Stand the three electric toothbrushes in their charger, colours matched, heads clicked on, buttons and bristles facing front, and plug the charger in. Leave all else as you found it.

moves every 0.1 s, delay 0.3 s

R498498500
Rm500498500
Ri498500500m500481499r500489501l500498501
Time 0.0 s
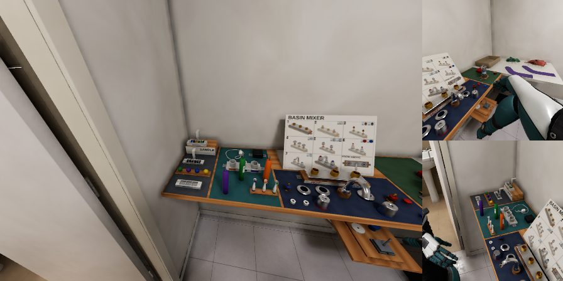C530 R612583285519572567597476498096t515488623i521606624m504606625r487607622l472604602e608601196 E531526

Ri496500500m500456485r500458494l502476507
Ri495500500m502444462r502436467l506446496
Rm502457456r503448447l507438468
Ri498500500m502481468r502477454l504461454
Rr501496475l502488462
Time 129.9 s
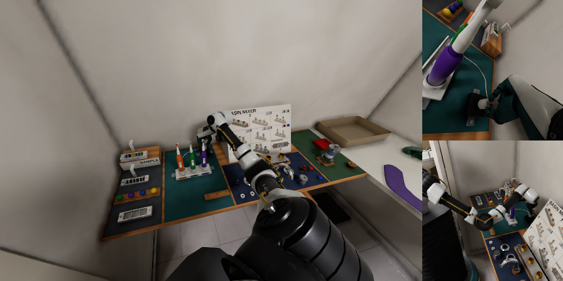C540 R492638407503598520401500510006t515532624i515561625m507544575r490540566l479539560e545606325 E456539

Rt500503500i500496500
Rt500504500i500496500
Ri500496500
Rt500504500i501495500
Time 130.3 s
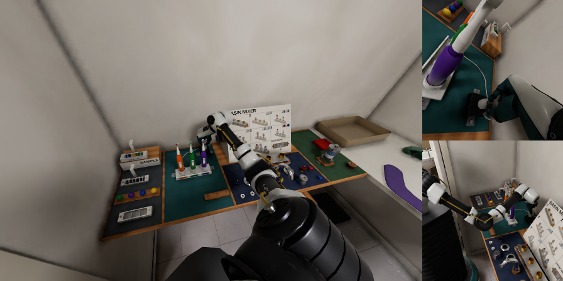C540 R492638407503598520401500510000t515535624i516557625m506544575r490540566l479539560e545606325 E456539

Rt500504500i501495499
R500502499t500505500i501494499
R500506499t500506500i501494498
R500510498t500503499i500497499
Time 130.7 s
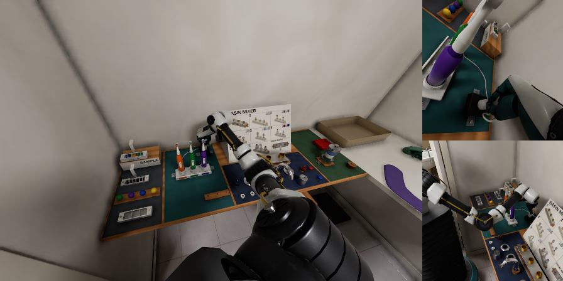C540 R492638407503598520401500510000t515538624i517553626m506544575r490540566l479539560e545606326 E456539

R501516498t501511496i502488496m500500498r500500499l500500499
R501519498t502518492i504479491m500500497r500500497l500500497
R501521499t503524490i505474488m500500497
R500514500m500500497r500500497l501500497
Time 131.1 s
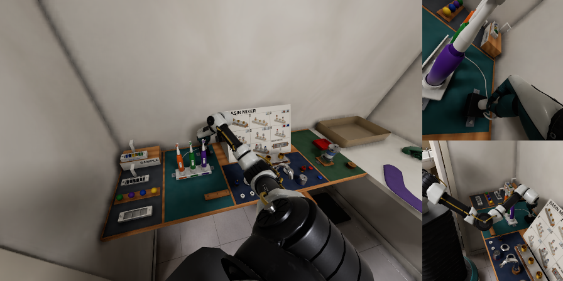C540 R491639408502598522401500510000t515541625i516554626m506544575r490540566l479539560e545606326 E456539

Rm500500497r500500497l501501497
Rm500500497
Rt503520491i504478490m500500497r500500497l500500498
Rt503515494i503484493m500500497r500501497l500500498
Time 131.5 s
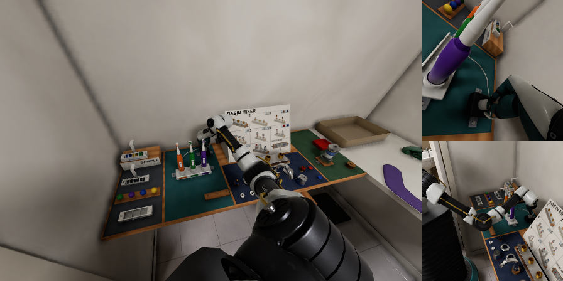C540 R491642408502598522401499510000t514541624i516553626m506544571r490540562l479539556e544607326 E456539

R501511499t502512496i502487495r500500498
R501500499t502505498i501495498m500500501r500500501l501500500
R501488499t502492500i500508500m500500505l500500503
R500480500t501483500i498518500m500500506r500500506l500499503
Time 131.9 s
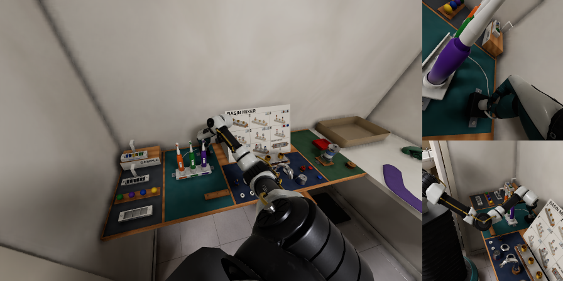C540 R491642408502598522401499510000t514541624i517551625m507544567r490540559l479540554e544607326 E456539

R499474499t501494501i499507500m500500506
R501475496502498500500t500487501i498513500m500500502l500500502
R503474495504496500500t500484500i499516500m500500502r500500502l500500502
R506472494507492500500r500500502
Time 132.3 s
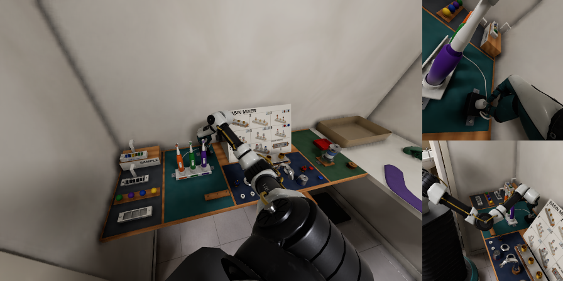C540 R492637407503598520401500510006t515532624i516562626m507544572r490540562l478539556e546605325 E456539

R507470493510489500500i500510500l500500502
R508469493510488501500
R507470493510488501500l501500501
R506476495508491500500
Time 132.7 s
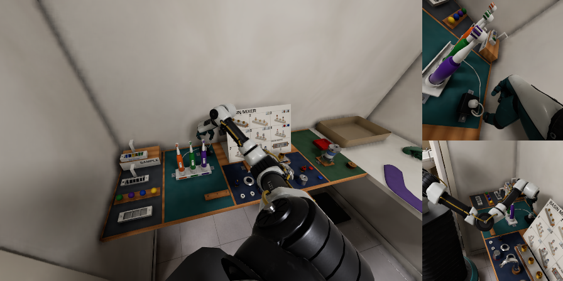C540 R493626406500596528400500502030t515516624i515578626m507544574r490540566l478539558e551602327 E456539

R504484496505494500500
R501491498
R500496499
hold
